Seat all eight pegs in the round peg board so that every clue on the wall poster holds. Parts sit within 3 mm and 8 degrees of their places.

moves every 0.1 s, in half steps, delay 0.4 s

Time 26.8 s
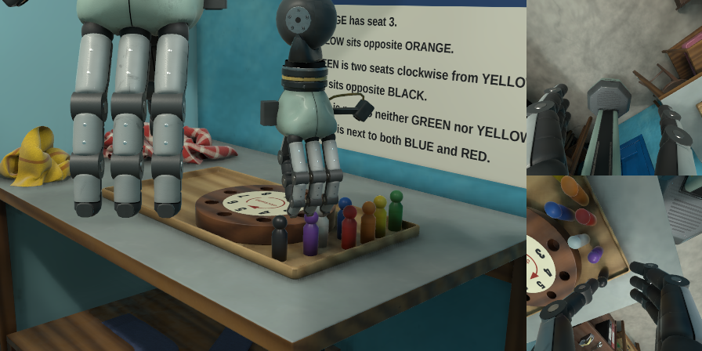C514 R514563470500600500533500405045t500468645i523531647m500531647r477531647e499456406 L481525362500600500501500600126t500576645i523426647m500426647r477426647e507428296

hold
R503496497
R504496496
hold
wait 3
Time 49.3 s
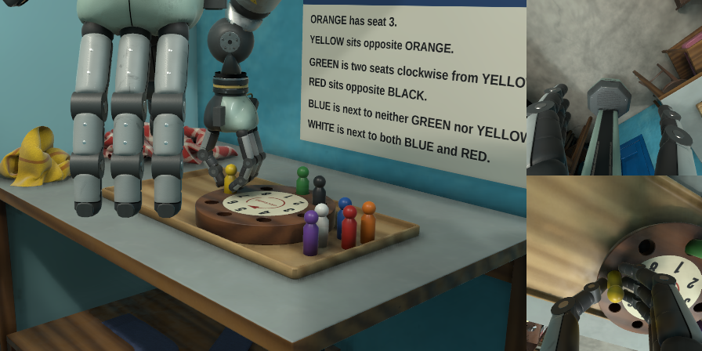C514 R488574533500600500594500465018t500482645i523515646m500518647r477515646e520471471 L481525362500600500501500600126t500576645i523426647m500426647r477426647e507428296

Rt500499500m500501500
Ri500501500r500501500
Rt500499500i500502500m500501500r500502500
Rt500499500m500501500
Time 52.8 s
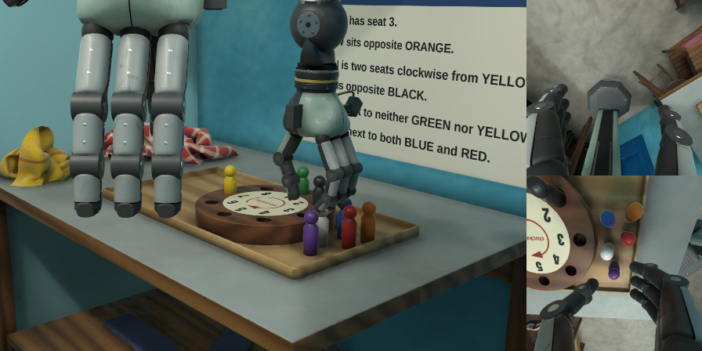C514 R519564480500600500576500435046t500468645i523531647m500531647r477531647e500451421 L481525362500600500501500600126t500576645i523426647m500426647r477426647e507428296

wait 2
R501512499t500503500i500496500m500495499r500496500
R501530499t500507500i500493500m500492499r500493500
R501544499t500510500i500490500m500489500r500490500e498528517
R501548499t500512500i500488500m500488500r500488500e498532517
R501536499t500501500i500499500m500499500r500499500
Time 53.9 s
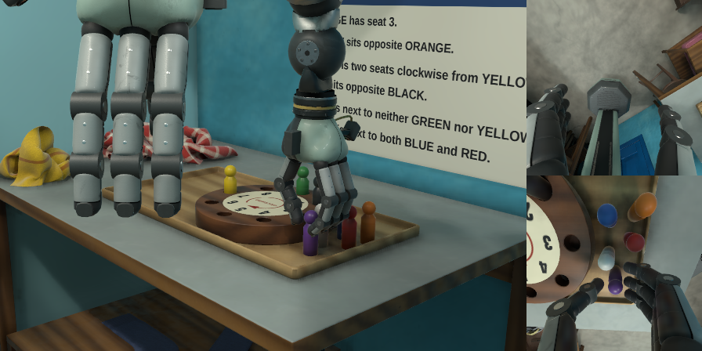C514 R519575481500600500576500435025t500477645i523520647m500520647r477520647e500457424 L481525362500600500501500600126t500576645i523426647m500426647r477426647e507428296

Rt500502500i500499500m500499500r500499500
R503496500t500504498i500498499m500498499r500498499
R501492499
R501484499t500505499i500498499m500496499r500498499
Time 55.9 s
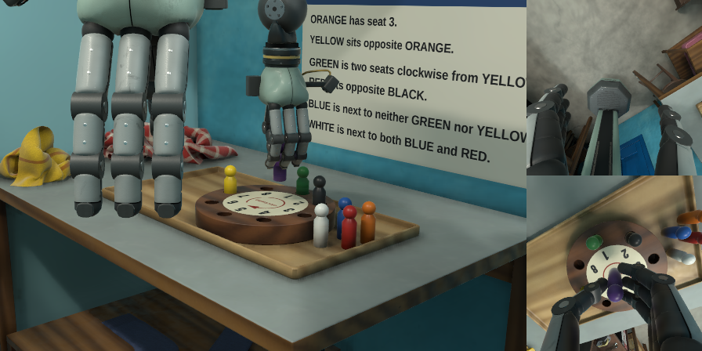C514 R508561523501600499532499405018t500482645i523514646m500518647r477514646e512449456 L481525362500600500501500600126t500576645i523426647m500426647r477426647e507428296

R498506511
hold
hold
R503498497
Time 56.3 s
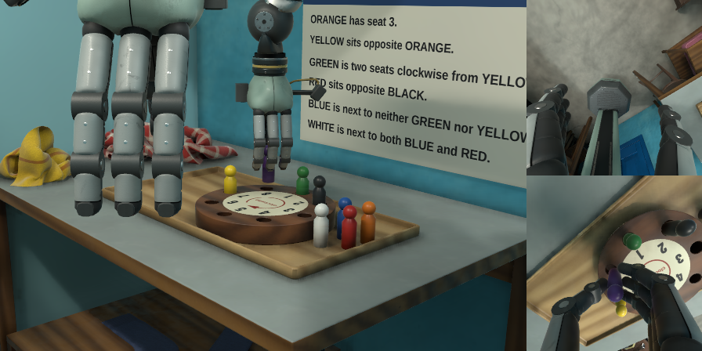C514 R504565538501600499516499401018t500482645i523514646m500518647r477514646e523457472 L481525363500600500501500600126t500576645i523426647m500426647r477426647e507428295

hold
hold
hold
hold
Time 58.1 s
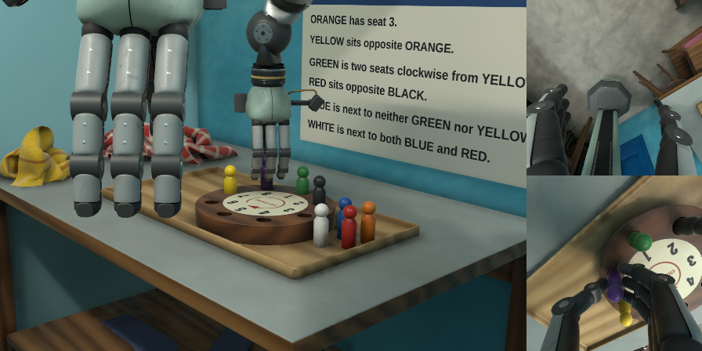C514 R503570539500600500516500401018t500482645i523514646m500518647r477514646e524461474 L481525362500600500501500600126t500576645i523426647m500426647r477426647e507428296

hold
R503498497
hold
hold
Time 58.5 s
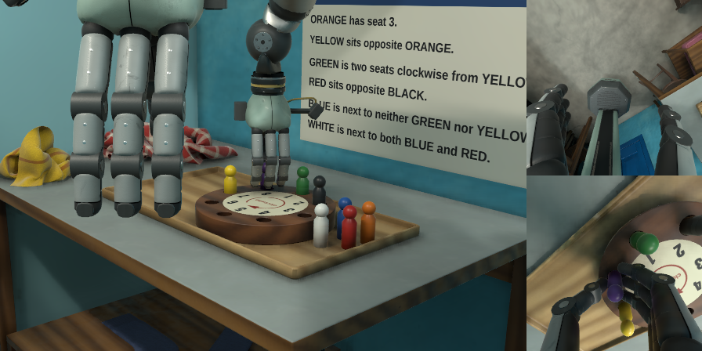C514 R503574539500600500516500401018t500482645i523514646m500518647r477514646e524464475 L481525362500600500501500600126t500576645i523426647m500426647r477426647e507428296

hold
Rt500502499m500497499
R503500497t500500501m500499500
Rt500499500i500501500m500501500r500501500
Rt500499500m500501500
Rt500499500i500502500m500501500r500502500
Rt500498500i500502500m500502500r500502500
Rt500495500i500506500m500505500r500506500
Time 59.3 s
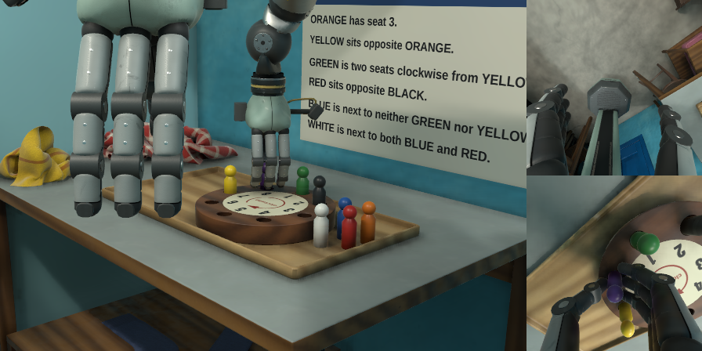C514 R503574539500600500516500401019t500482645i523514646m500518647r477514646e524464475 L481525362500600500501500600126t500576645i523426647m500426647r477426647e507428296

Rt500491500i500510501m500508500r500510501
Rt500489500i500513501m500510500r500513501
Rt500490500i500511501m500508500r500511501
R503488497
R503466497i500504500r500504500
R507444490500496500500
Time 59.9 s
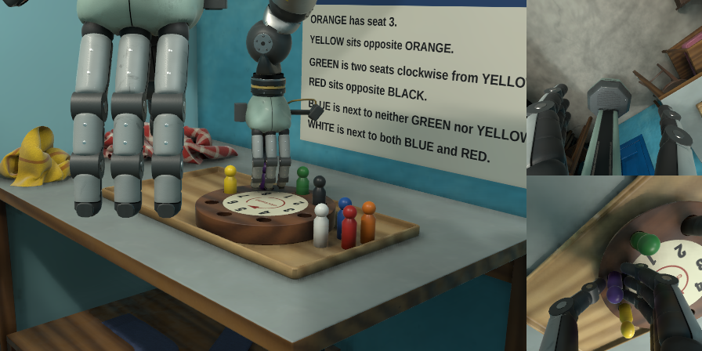C514 R503574539500600500516500401028t500477645i523520646m500523647r477520646e524464475 L481525362500600500501500600126t500576645i523426647m500426647r477426647e507428296

R517432470500490500500
R529434448500484500500
R541456432500480500500
R549480420500480500500
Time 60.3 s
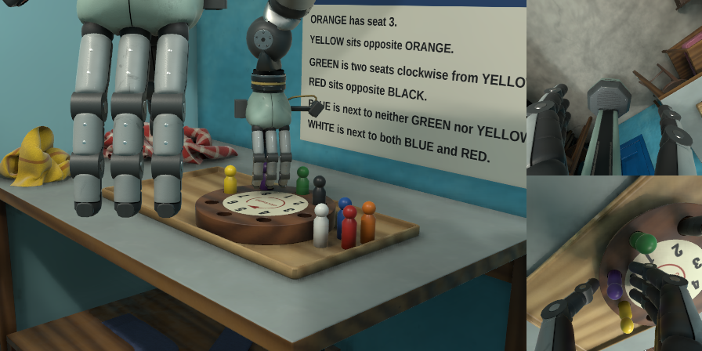C514 R503571539500600500516500401045t500468645i523530647m500531647r477530647e524462474 L481525363500600500501500600126t500576645i523426647m500426647r477426647e507428296

R550496416500480500500
R550502416500480500500
R552506414499480499500
R552508414500482497500e475498444
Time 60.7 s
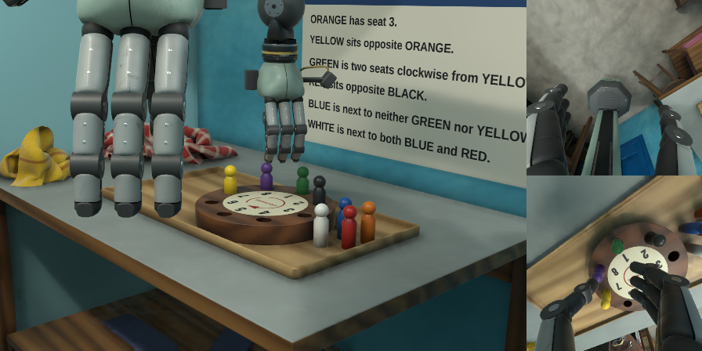C514 R509559529500600500527500404046t500468645i523531647m500531647r477531647e516450463 L481525362500600500501500600126t500576645i523426647m500426647r477426647e507428295

R550510416499482499500
R549512417500480500500
R545514425500480500500
R537514436499480499500
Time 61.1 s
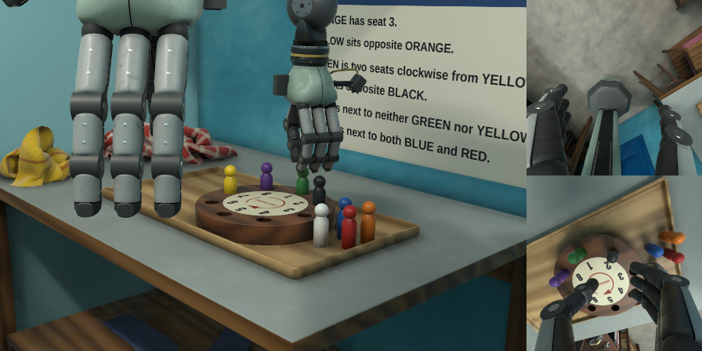C514 R520559511499600500541501409046t500468645i523531647m500531647r477531647e508448448 L481525362500600500501500600126t500576645i523426647m500426647r477426647e507428296

R526512456499480499500
R516508474500484500500
hold
R504500496
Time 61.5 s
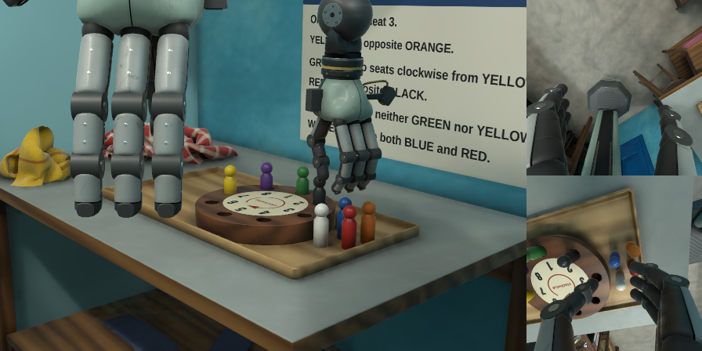C514 R530562493499600501554501416046t500468645i523531647m500531647r477531647e504449437 L481525362500600500501500600126t500576645i523426647m500426647r477426647e507428296

hold
hold
hold
hold
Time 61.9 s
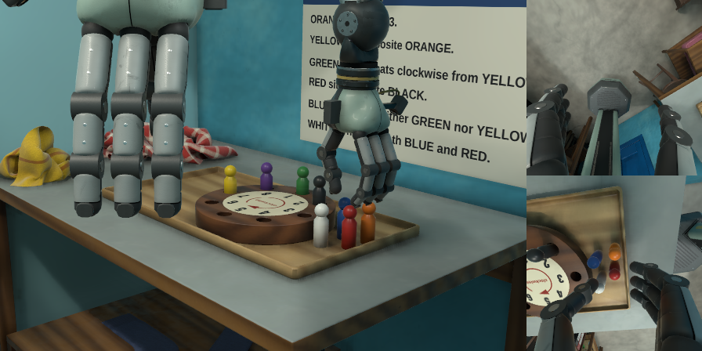C514 R534564487499600500563500422046t500468645i523531647m500531647r477531647e503451434 L481525362500600500501500600126t500576645i523426647m500426647r477426647e507428296

hold
R498512496500504500500t500504500i500496500m500496500r500496500
R496528496500506500500t500507500i500493500m500492500r500493500
R499540499t500511500i500490500m500489500r500490500
R501546499500502500500t500512500i500489500m500488500r500489500
R501540499t500502500i500499500m500499500r500499500
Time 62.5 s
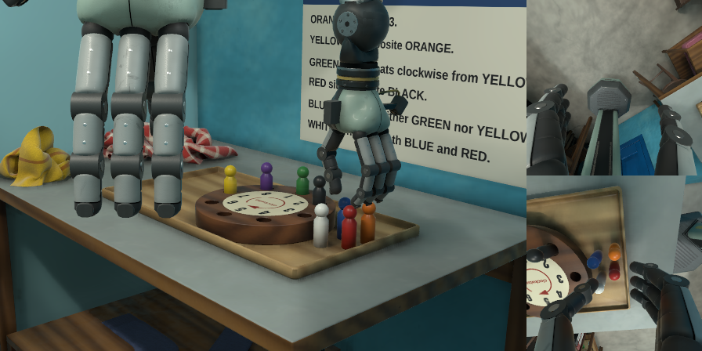C514 R534565487500600500563500422046t500468645i523531647m500531647r477531647e503451434 L481525362500600500501500600126t500576645i523426647m500426647r477426647e507428296

R501528499t500506498i500497499m500497499r500497499
R503512497t500502500i500498500m500497500r500498500
Rt500505500i500495500m500495500r500495500
Rm500496500
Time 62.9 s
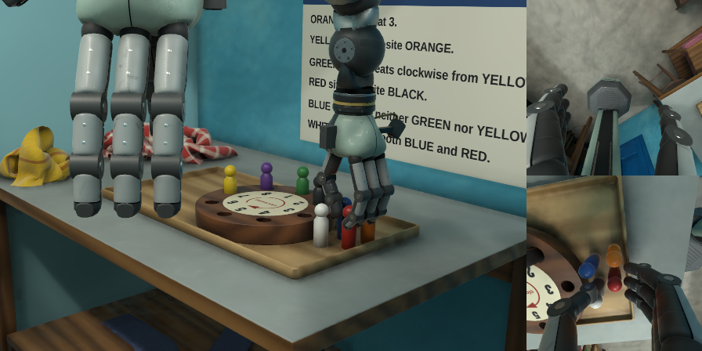C514 R533574486500600499561500420025t500478645i523521647m500520647r477521647e502457436 L481525362500600500501500600126t500576645i523426647m500426647r477426647e507428296

R501498499t500501500i500499500m500499500r500499500
Rt500504498i500500499m500498498r500500499
R501494499
R501484499t500505498i500498499m500495498r500498499
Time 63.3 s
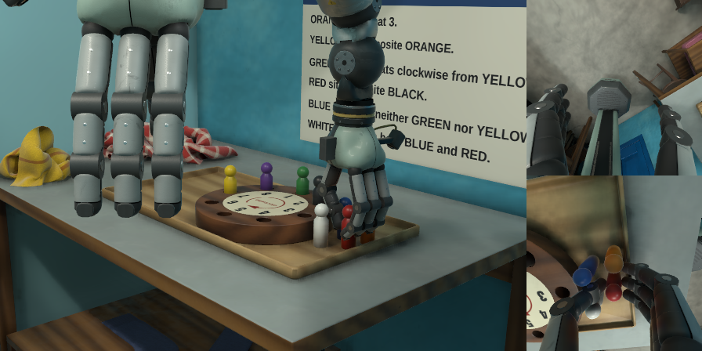C514 R533577486500600500561500420021t500480645i523519647m500518647r477519647e502460436 L481525362500600500501500600126t500576645i523426647m500426647r477426647e507428296

R501464499t500504499m500494499
R501444499i500498500r500498500
R496420502
R483410509
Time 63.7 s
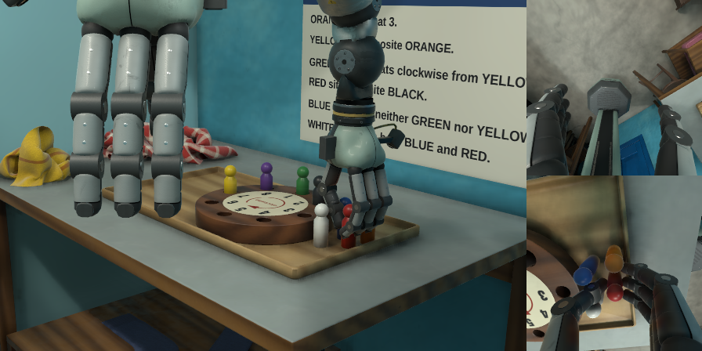C514 R533576486500600500561500420019t500482644i523517646m500519646r477517646e502460436 L481525362500600500501500600126t500576645i523426647m500426647r477426647e507428296

R453434527500498500500e508452488
R427472544e506480505
R412496555e505502521
R409508555500498500500e504512528
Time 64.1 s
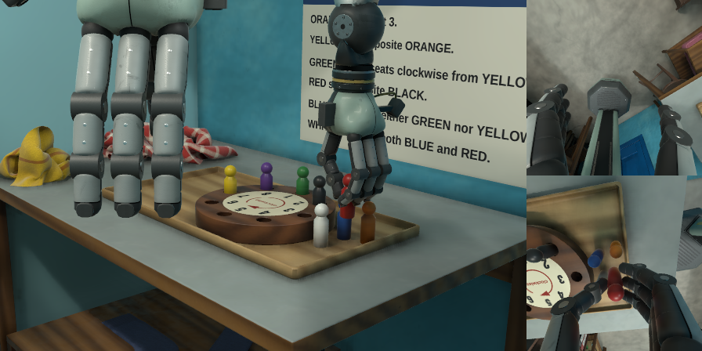C514 R532562487500600500561500420018t500483644i523516646m500518647r477516646e502452433 L481525362500600500501500600126t500576645i523426647m500426647r477426647e507428296

R410512550
R411512549501498501500
R414514549
R416516550
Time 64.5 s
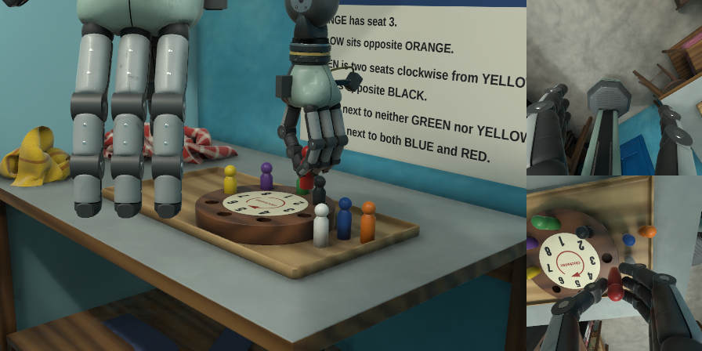C514 R515557497500600500561500421018t500483644i523515646m500518647r477515646e504446434 L481525362500600500501500600126t500576645i523426647m500426647r477426647e507428296

R421518547501498501500
R432520538
R452518526
R472516515
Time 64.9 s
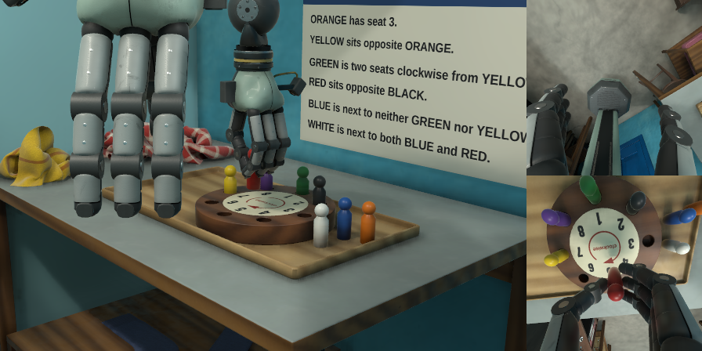C514 R495561509501600500563500422018t500483644i523515646m500518647r477515646e506451443 L481525362500600500501500600126t500576645i523426647m500426647r477426647e507428296

R487508505
hold
hold
hold
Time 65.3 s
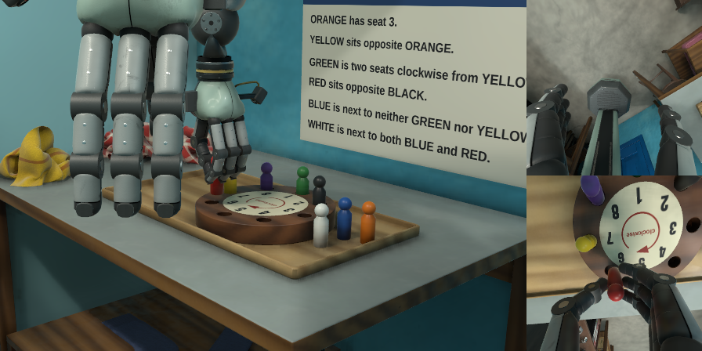C514 R482566517501600500563499423018t500483644i523515646m500518647r477515646e509458454 L481525363500600500501500600126t500576645i523426647m500426647r477426647e507428296

hold
hold
hold
R503504497
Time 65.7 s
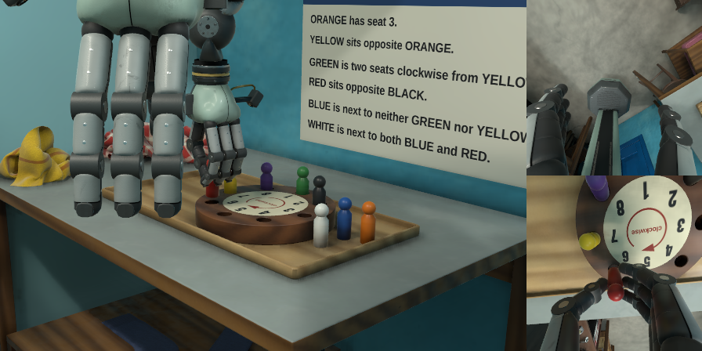C514 R481567518500600500563500423018t500483644i523515646m500518647r477515646e510460456 L481525362500600500501500600126t500576645i523426647m500426647r477426647e507428296

R501510499
R501512499
R503512497
R504514498
R503514500
R501512499
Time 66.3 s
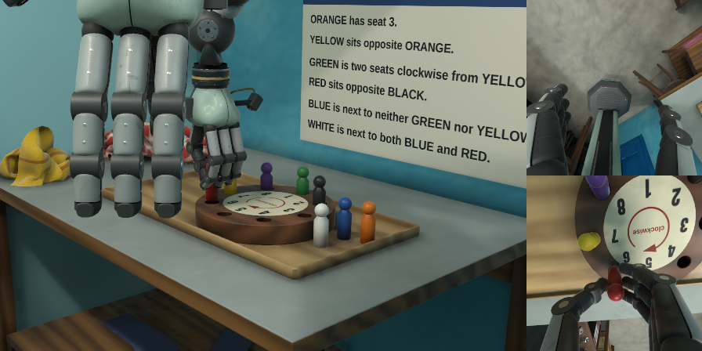C514 R480569518500600500563500423018t500483644i523515646m500518647r477515646e510461456 L481525362500600500501500600126t500576645i523426647m500426647r477426647e507428296

R501510499
hold
hold
hold
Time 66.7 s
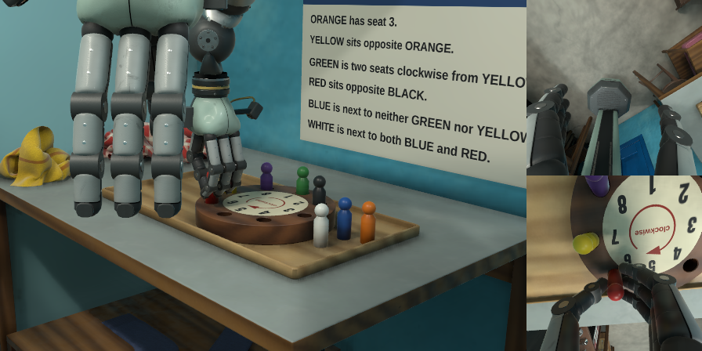C514 R481572518500600500563500423018t500483644i523515646m500518647r477515646e510463457 L481525362500600500501500600126t500576645i523426647m500426647r477426647e507428296

hold
R503498497t500502499m500495498
R503500497t500501500m500498500
Rt500499500m500501500
Ri500501500r500501500
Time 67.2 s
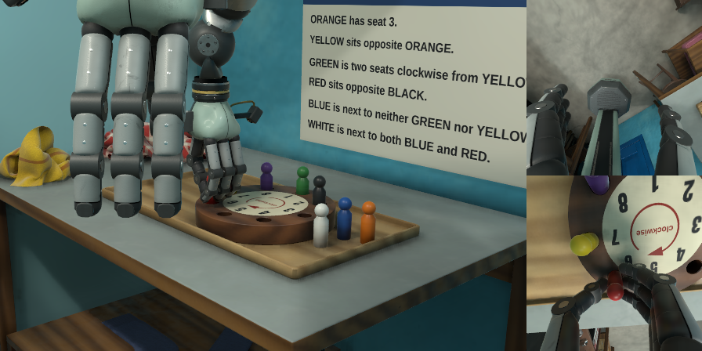C514 R481574518500600500563500423018t500483644i523515646m500518647r477515646e511465457 L481525362500600500501500600126t500576645i523426647m500426647r477426647e507428296

Rt500499500i500502500m500501500r500502500
Rt500499500m500501500
Rt500496500i500504500m500503500r500504500
Rt500493500i500507501m500506500r500507501
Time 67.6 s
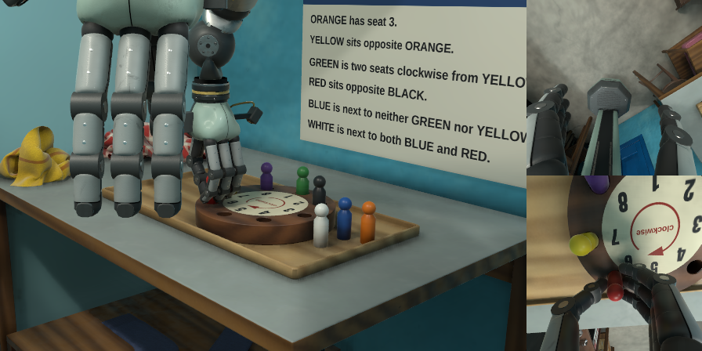C514 R480574518500600500563500423020t500482645i523515646m500519647r477515646e511465457 L481525362500600500501500600126t500576645i523426647m500426647r477426647e507428296

Rt500489500i500511500m500509499r500511500
Rt500489500i500511500m500509499r500511500
Ri500508500r500508500
Ri500505501m500504500r500505501
hold
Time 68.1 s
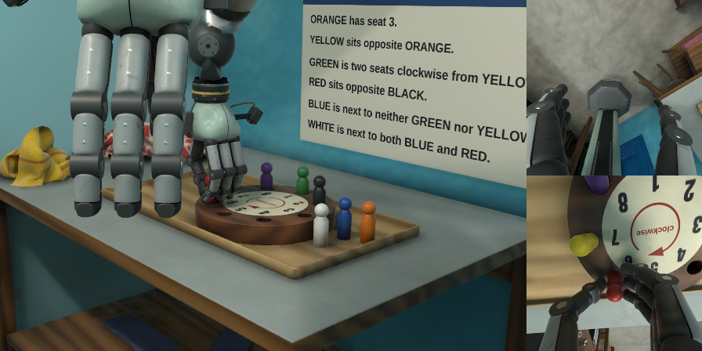C514 R481574518500600500563500423026t500479645i523519646m500522647r477519646e511465457 L481525362500600500501500600126t500576645i523426647m500426647r477426647e507428296

R503496497
hold
hold
R503480497
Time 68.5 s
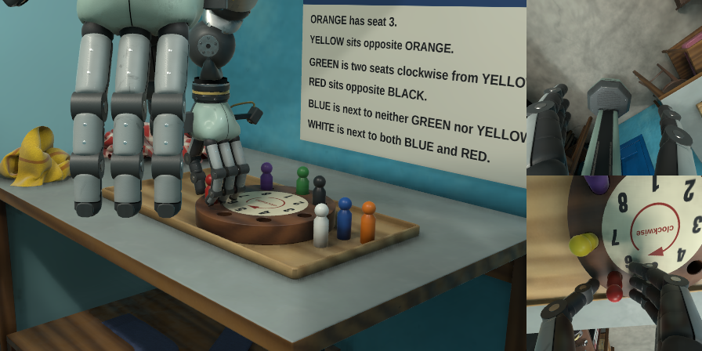C514 R481574518500600500563500423045t500468645i523530646m500531646r477530646e511465457 L481525362500600500501500600126t500576645i523426647m500426647r477426647e507428296

R504460496499502501500
R515444489499514501500
R529440480500528500500
R541454470500532500500
R554470462499534499500
R559482459499534499500
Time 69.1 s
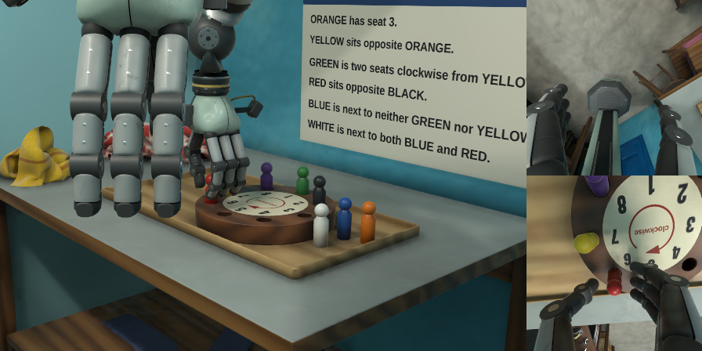C514 R481570518500600500563500422046t500468645i523531647m500531646r477531647e510462456 L481525362500600500501500600126t500576645i523426647m500426647r477426647e507428296

R562490456500534500500
R563496458500534500500e496472469
R563498458499534499500e499474475
R562500456499534499500e499480477
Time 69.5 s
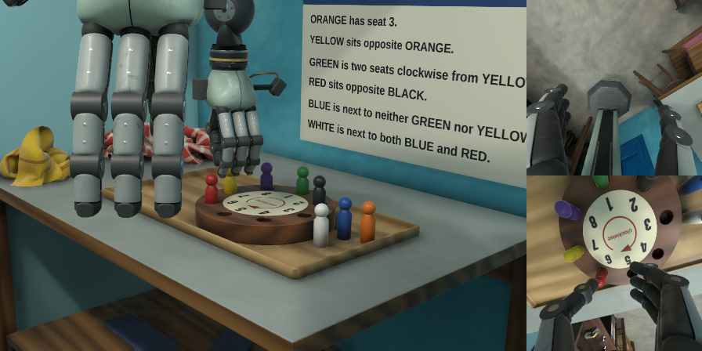C514 R489560512499600500543500410046t500468645i523531647m500531646r477531647e508450449 L481525362500600500501500600126t500576645i523426647m500426647r477426647e507428296

R561502458500534497500e498484479
R562504459500534497500
R561506458500534500500
R555510461500532500500
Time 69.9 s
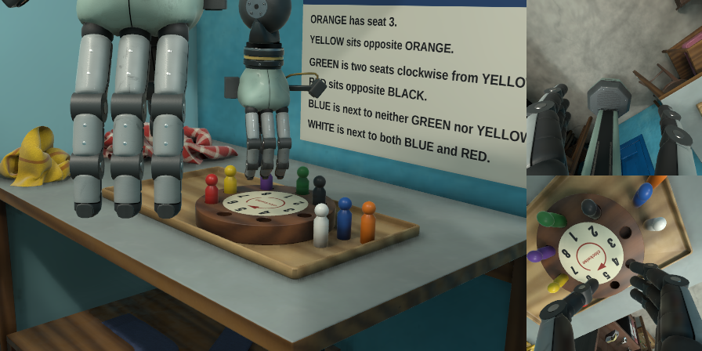C514 R502559503499600500518500402046t500468645i523531647m500531646r477531647e507443441 L481525362500600500501500600126t500576645i523426647m500426647r477426647e507428296

R548512465500532500500
R534514477500534500500
R521514486499532499500
R510508493499520499500
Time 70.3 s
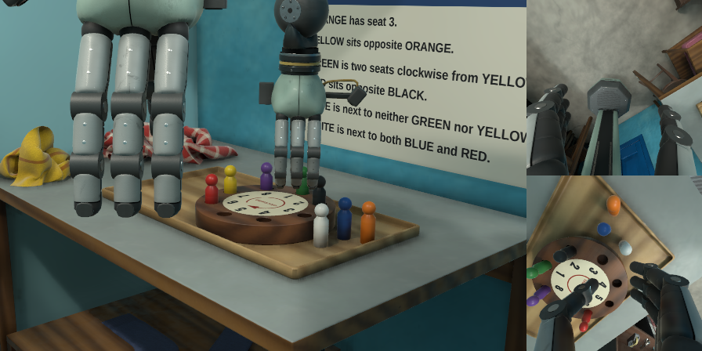C514 R516561494500600500492500400046t500468645i523531647m500531646r477531647e507439437 L481525362500600500501500600126t500576645i523426647m500426647r477426647e507428296

R506500497500506500500
hold
hold
hold
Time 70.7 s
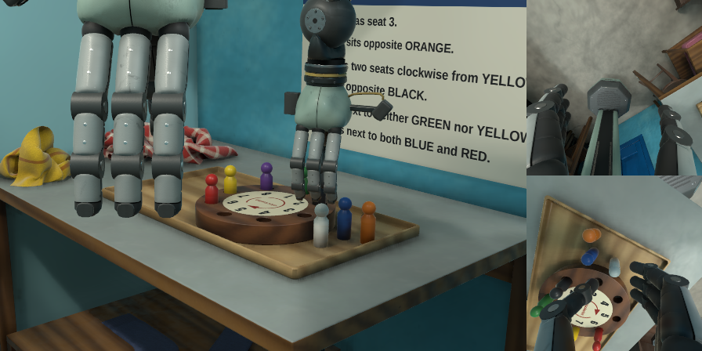C514 R523564489500600500467500406046t500468645i523531647m500531646r477531647e507439437 L481525362500600500501500600126t500576645i523426647m500426647r477426647e507428296

hold
hold
R501498499
hold
R501498499
